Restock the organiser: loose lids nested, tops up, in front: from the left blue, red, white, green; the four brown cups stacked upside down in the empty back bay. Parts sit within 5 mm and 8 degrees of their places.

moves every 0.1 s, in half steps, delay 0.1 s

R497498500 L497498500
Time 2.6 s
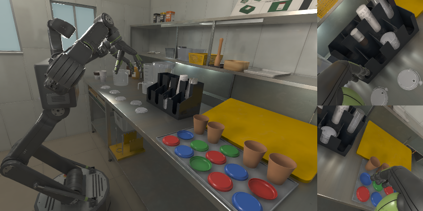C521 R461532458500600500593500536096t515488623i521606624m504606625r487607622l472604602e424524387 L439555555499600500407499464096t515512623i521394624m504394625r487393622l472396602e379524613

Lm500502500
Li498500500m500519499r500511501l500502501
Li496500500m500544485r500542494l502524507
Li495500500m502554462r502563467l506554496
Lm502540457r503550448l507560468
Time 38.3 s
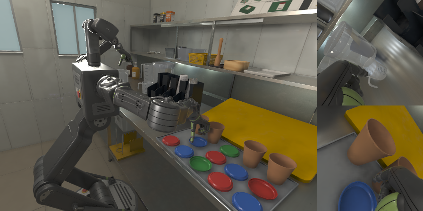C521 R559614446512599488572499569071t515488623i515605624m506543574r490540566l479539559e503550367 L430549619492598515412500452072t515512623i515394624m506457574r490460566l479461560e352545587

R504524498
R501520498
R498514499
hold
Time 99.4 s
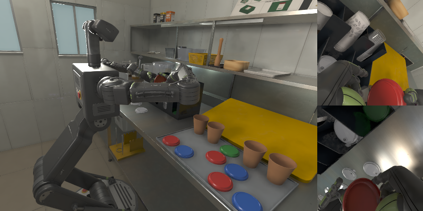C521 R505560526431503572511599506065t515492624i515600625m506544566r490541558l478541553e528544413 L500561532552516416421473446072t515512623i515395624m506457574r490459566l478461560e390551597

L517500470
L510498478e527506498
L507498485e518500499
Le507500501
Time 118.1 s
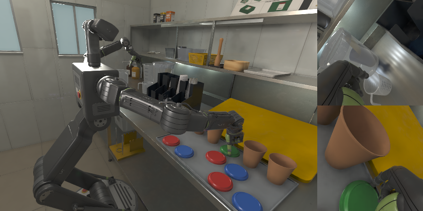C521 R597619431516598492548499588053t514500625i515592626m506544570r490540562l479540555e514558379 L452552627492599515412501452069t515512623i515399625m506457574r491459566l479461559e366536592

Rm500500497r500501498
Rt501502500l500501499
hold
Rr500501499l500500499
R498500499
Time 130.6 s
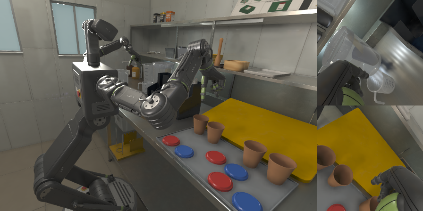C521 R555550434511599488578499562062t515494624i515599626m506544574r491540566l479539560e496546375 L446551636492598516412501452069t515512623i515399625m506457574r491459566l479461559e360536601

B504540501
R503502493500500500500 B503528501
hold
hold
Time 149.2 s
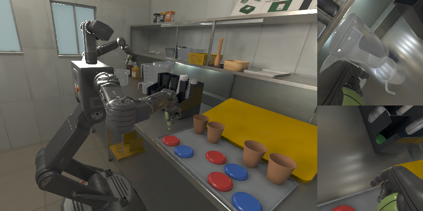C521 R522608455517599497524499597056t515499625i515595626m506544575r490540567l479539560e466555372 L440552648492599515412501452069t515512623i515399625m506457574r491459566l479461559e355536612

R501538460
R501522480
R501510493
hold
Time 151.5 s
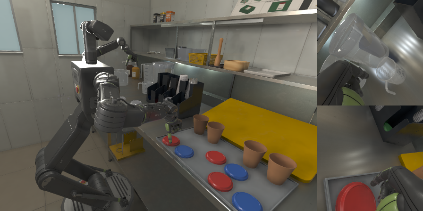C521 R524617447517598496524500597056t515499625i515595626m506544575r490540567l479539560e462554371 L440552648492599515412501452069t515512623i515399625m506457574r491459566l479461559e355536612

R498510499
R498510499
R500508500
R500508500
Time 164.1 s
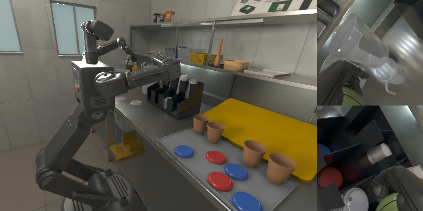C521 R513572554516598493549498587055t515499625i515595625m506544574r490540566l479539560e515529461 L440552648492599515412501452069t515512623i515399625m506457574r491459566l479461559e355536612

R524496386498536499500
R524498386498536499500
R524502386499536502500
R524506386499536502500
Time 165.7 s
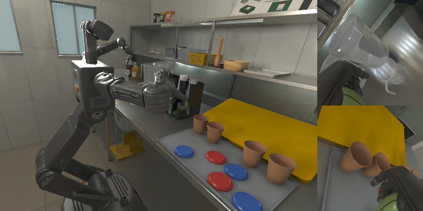C521 R532588460501599483600499502055t515499625i515595625m506544574r490540566l479539560e496547391 L440552648492599515412501452069t515512623i515399625m506457574r491459566l479461559e355535612

R519554405500528500500
R518560407498522499500
R517566414498514499500e438524463
R514566424500508500500e444522468
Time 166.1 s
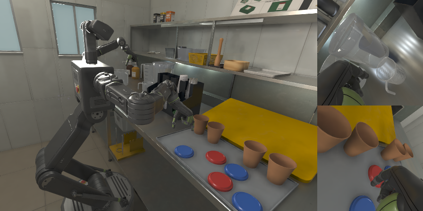C521 R536603437497598483598499479055t515499625i515595625m506544574r490540566l479539560e480554378 L440552648492599515412501452069t515512623i515399625m506457574r491459566l479461559e355536612

R511556445e458514476
R507540465
R504520485
hold
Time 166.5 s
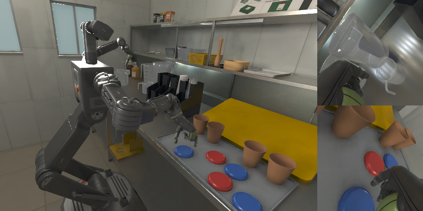C521 R538614426497599483597500477055t515499625i515595625m506544574r490540566l479539560e474556375 L440552648492599515412501452069t515512623i515399625m506457574r491459566l479461559e355536612

hold
hold
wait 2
R499500502
hold
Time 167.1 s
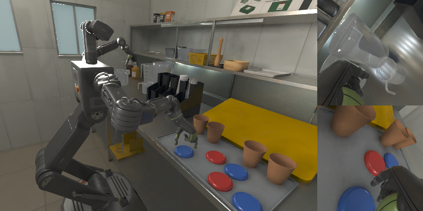C521 R538614426497599483597499477055t515499625i515595625m506544574r490540566l479539560e474556375 L440552648492599515412501452069t515512623i515399625m506457574r491459566l479461559e355536612

R499500502
hold
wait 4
R498500499
R498504496
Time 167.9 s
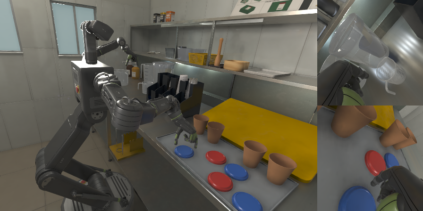C521 R538614427497599483597499477055t515499625i515595625m506544574r490540566l479539560e474555375 L440552648492599515412501452069t515512623i515399625m506457574r491459566l479461559e355536612

R496506492
R496506492
R496506492
R496506492
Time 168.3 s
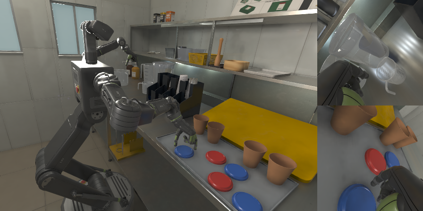C521 R538616425497599483597499477055t515499625i515595625m506544574r490540566l479539560e473556375 L440552648492599515412501452069t515512623i515399625m506457574r491459566l479461559e355536612

R496506492
R497508495
R497508498
R498508499
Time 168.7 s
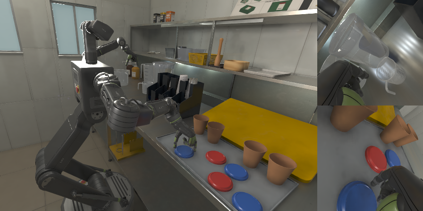C521 R537618424497599483597499477055t515499625i515595625m506544574r490540566l479539560e472556374 L440552648492599515412501452069t515512623i515399625m506457574r491459566l479461559e355536612

R498510499
R500510500
R500508500
R500498500
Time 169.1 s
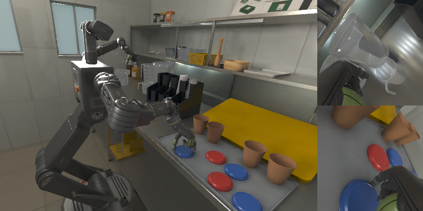C521 R537620424497598483597499477056t514499625i515595625m506544574r490540566l479539560e472555374 L440552648492599515412501452069t515512623i515399625m506457574r491459566l479461559e355536612

Rt501500500
hold
Rt501500500
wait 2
Rt501501500
Rt501503500i500497500
Rt500504500i500495500
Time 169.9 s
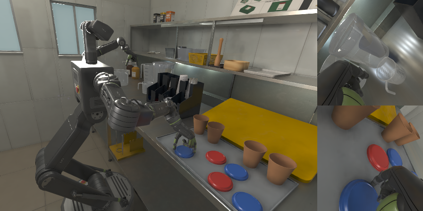C521 R537619424497598483597499477056t515499625i515595625m506544574r490540566l479539560e472555374 L440552648492599515412501452069t515512623i515399625m506457574r491459566l479461559e355536612

Rt500505500
Rt500501500i500499500
Rt500506501i500495501m500500498r500500498l500500499
Rm500500497r500500497l501500497
Rt501507501i501493501m500500497
Rm500500497r500500497l501500497
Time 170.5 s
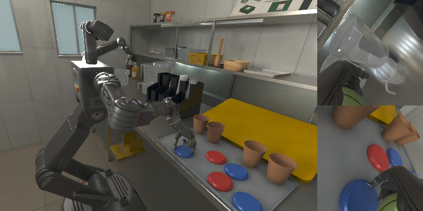C521 R537619424497598483597499477051t515501625i515592626m506544572r490540564l479539558e472555374 L440552648492599515412501452069t515512623i515399625m506457574r491459566l479461559e355536612

Rm500500497r500500497
Ri500494500m500500497l500501498
Rm500500497r499501498
hold
R500496500r500501498l500501499
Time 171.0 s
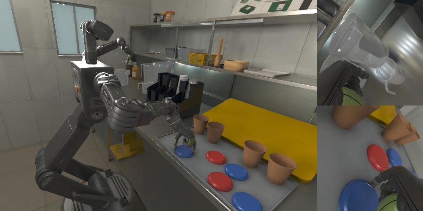C521 R537619424497598483597499477051t515501625i515591625m506544567r490541560l479540555e472555374 L440552648492599515412501452069t515512623i515399625m506457574r491459566l479461559e355536612

R500494500
R500490500
R500486500
R500480500
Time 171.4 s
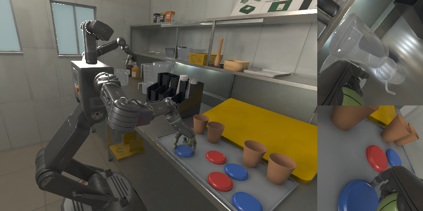C521 R537618424497598483597499477051t515501625i515591625m506544567r490541559l479541554e472555374 L440552648492599515412501452069t515512623i515399625m506457574r491459566l479461559e355536612

R500472503499498502500
R500450513499492502500
R502432527500486500500
R505422545500480500500
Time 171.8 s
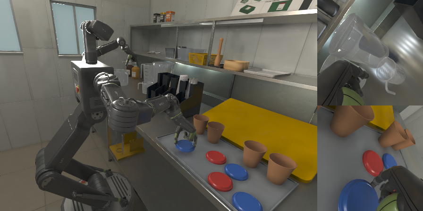C521 R537608427497598483598500482051t515501625i515591625m506544567r490541559l479541554e472555374 L440552648492599515412501452069t515512623i515399625m506457574r491459566l479461559e355536612

R508422563500474500500
R509432579500472500500
R507444590500472500500
R508454599500472500500t499506500
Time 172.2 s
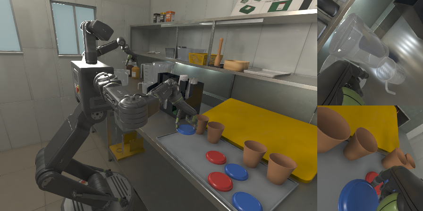C521 R539593443501598483600499502051t515501625i515591625m506544567r490541559l479541554e483552380 L440552648492598515412501452069t515512623i515399625m506457574r491459566l479461559e355536612

R507458600500472500500
R504464603500472500500
R502468604502472501500e561468562
R498472606502472501500e557466566
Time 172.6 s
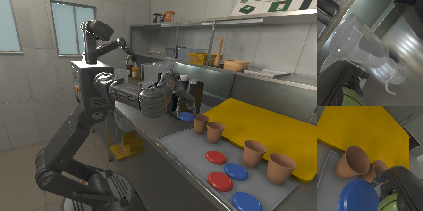C521 R541586463504598483598500521051t514501624i515591625m506544567r490541559l479541554e494548389 L440552648492598515412501452069t515512623i515399625m506457574r491459566l479461559e355536612

R495474606500472500500e553466571
R490478605500472500500e548470574
R488478605503472500500e541472577
R485480606503472500500
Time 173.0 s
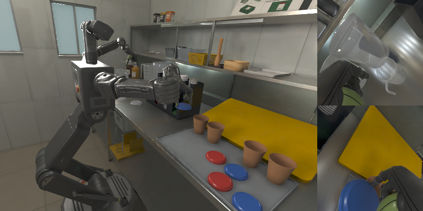C521 R539580489507598484590500543051t514501624i515591625m506544567r490541559l479541554e508540409 L440552648492599515412501452069t515512623i515399625m506457574r491459566l479461559e355536612

R480482605501472498500
R476486604501472498500
R473486604500472500500
R469486603502472501500e517480585
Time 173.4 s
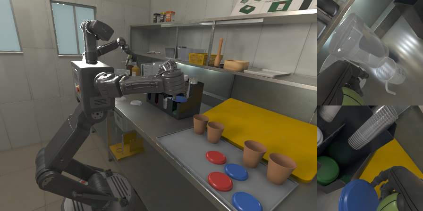C521 R535577513511598486580500561051t514501624i515591625m506544567r490541559l479541554e515536427 L440552648492599515412501452069t515512623i515399625m506457574r491459566l479461559e355536612

R466488601502472501500e512484581
R461490600503472500500e506484582
R460490598501472498500e503490582
R457490596501472498500t501506501e499494584
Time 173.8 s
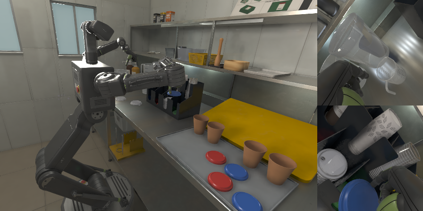C521 R527575535513598489565500576051t514501624i515591625m506544567r490541559l479541554e517532445 L440552648492599515412501452069t515512623i515399625m506457574r491459566l479461559e355536612

R454492596502472501500e495498583
R449494595502470501500e489496584
R448494594503472500500
R446494593503472500500
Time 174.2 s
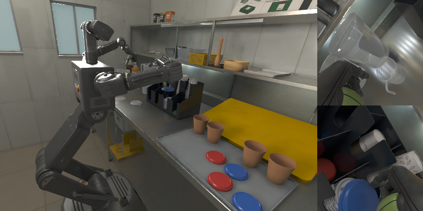C521 R517574557515599492548500588051t515501625i515591625m506544567r490541559l479541554e515531463 L440552648492599515412501452069t515512623i515399625m506457574r491459566l479461559e355536612

R445496592500472500500
R443496590500474500500
R442496592503476500500e463502585
R442496592503482500500e454500586
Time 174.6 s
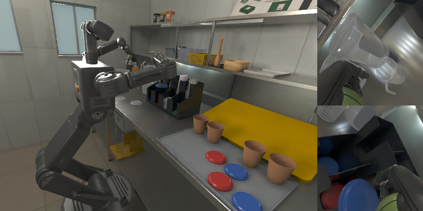C521 R505574578516599495530500596051t515501625i515591625m506544567r490541559l479541554e509532481 L440552648492599515412501452069t515512623i515399625m506457574r491459566l479461559e355536612

R446498593503488500500e446504590
R454500589
R465502585501498498500
R479502565
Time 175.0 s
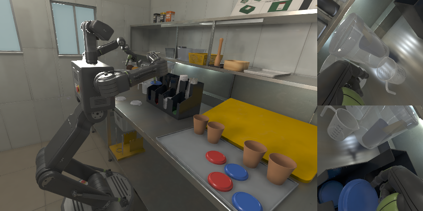C521 R496574595516599496524500597051t515501625i515591625m506544567r490541559l479541554e500533496 L440552648492599515412501452069t515512623i515399625m506457574r491459566l479461559e355535612

R490502541
R499498517
hold
hold
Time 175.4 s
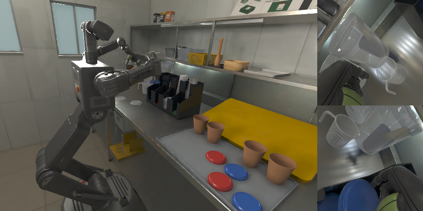C521 R494575604517599496524500597051t515501625i515591625m506544567r490541559l479541554e491535505 L440552648492599515412501452069t515512623i515399625m506457574r491459566l479461559e355535612

hold
R500498497
hold
hold
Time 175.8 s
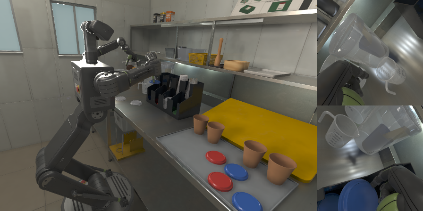C521 R494575604517598496524499597051t515501625i515591625m506544567r490541559l479541554e491535505 L440552648492599515412501452069t515512623i515399625m506457574r491459566l479461559e355535612

hold
R504502498
R509510502
R510522503502498501500
R510532503
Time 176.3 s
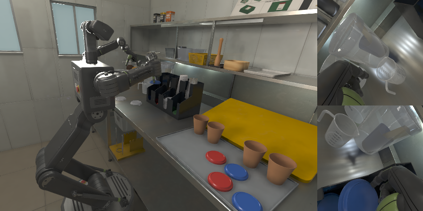C521 R495576604517598496524499597051t515501625i515591625m506544567r490541559l479541554e491536506 L440552648492599515412501452069t515512623i515399625m506457574r491459566l479461559e355535612

R507544501
R501556498
R498568496e503532502
R498576496e501534506
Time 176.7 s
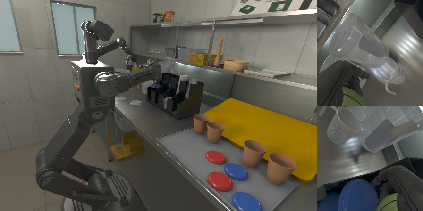C521 R497588605516599497523499597051t515501625i515591625m506544567r490541559l479541554e492543506 L440552648492599515412501452069t515512623i515399625m506457574r491459566l479461559e355536612

R498588496e499552507
R497594498e496568505 Le502504501
R498582496
R500562497
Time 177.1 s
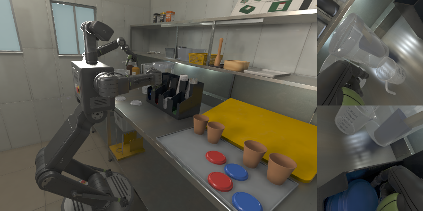C521 R497605605517599497523499597051t515501625i515591625m506544567r490541559l479541554e493552506 L440552648492599515412501452069t515512623i515399625m506457574r491459566l479461559e355536612

R498546496
R497530498
R500516497e493522502
R500510497e492526504
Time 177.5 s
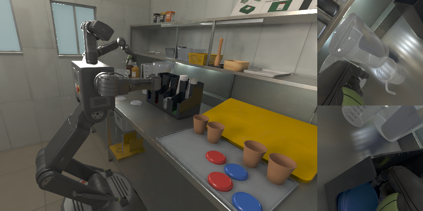C521 R497616605517599497523499597051t515501625i515591625m506544567r490541559l479541554e492559506 L440552648492599515412501452069t515512623i515399625m506457574r491459566l479461559e355536612

hold
hold
hold
hold
hold
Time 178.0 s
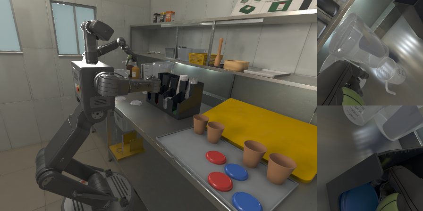C521 R497617605517599497523499597051t515501625i515591625m506544567r490541559l479541554e491562506 L440552648492599515412501452069t515512623i515399625m506457574r491459566l479461559e355536612

R501496493
hold
hold
hold
hold
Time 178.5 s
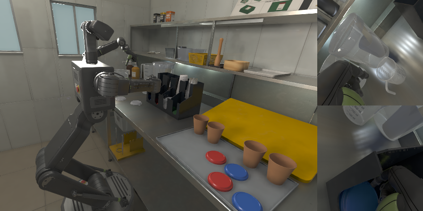C521 R497617605517599497523499597051t515501625i515591625m506544567r490541559l479541554e492562506 L440552648492599515412501452069t515512623i515399625m506457574r491459566l479461559e355536612

R498496496t500504500i501495501
R498494496t500501500i500498500
Rt500499500i500501500
Rt500497500i500503500
Rt500495500i500505500
Rt500495500i500507500m500500503r500500502l500499502
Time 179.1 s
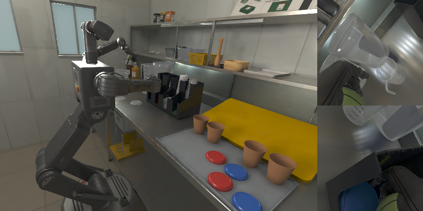C521 R497617605517599497523499597055t515499625i515594625m506544567r490541559l479541554e492562506 L440552648492599515412501452069t515512623i515399625m506457574r491459566l479461559e355536612

Ri500505500m500500505r500500503l500498503
Ri500502500m500500506r500500504
R500494497t500501500i500498500m500500505r500499505l501499504
R500486497t500506501i500493501m500500501r500499502l501500502
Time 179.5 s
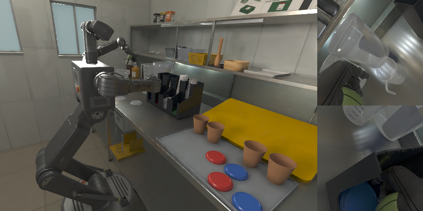C521 R497617605517599497523499597062t515494625i515600625m506543573r490541563l478539557e492562506 L440552648492599515412501452069t515512623i515399625m506457574r491459566l479461559e355536612

R500468497t500504500i500496500m500500501r500499503l500500502
R500444497t500502500i500498500r500500501
R500422497
R501402496498500499500t500501500i500498500
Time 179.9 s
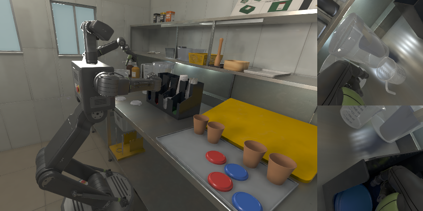C521 R497608605517599497523499597055t515499625i515595626m506543574r491540566l478539559e493557506 L440552648492599515412501452069t515512623i515399625m506457574r491459566l479461559e355536612

R499390494t500500499i500500499e494440508
R494388495t500502500i500498500m500500499e492436504
R491398483500502500500t500499500i500502500m499500500e499440494
R487420462500504500500t500499500m500500501e516446477
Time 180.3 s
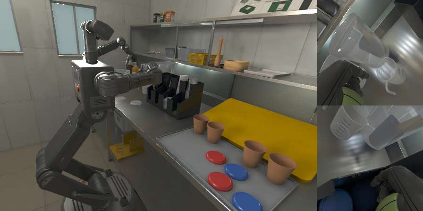C521 R496589605517598496523499597054t515500625i515593625m506543574r491540566l478539559e493547506 L440552648492599515412501452069t515512623i515399625m506457574r491459566l479461559e355536612

R490446436500508500500m500500501e534450458
R501470409500512500500e552470439
R514490393500516500500e559492427
R522496387500518500500
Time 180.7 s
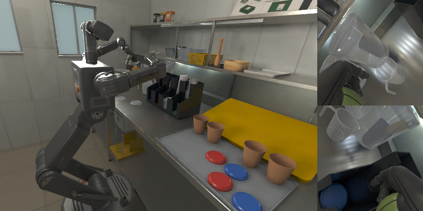C521 R495576590517598496530499595056t515499625i515595626m506543575r491540566l478539559e504537492 L440552648492599515412501452069t515512623i515399625m506457574r491459566l479461559e355536612

R524500386499518502500
R526500388499518502500
R529502387499520502500e537496412
R529502387500520500500
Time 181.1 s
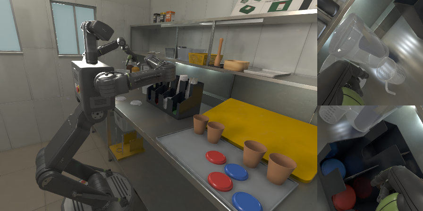C521 R500576566516598494542499591056t515499625i515595626m506543575r491540566l478539559e513536473 L440552648492599515412501452069t515512623i515399625m506457574r491459566l479461559e355536612

R532502387500518500500
R533502388499518502500
R535504389497518500500
R536506391497518500500e507504405
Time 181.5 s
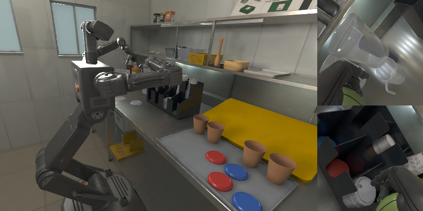C521 R506577545515599492553499585056t515499625i515595626m506543575r491540566l478539559e517537457 L440552648492599515412501452069t515512623i515399625m506457574r491459566l479461559e355536612

R539506390499520502500e501506396
R541504392500520500500e494510395
R541506392500518500500e486516396
R542506393497518500500e480516394
